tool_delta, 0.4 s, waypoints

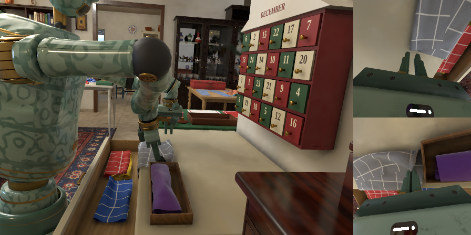R -50 331 851, 22 95 23, 17 20 -96, 3. L -19 315 1126, 0 100 -1, -99 0 -10, 14. Base. Camera 1118, 1 21 98, 100 -6 0

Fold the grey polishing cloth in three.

R499500500500500500497 L500500500
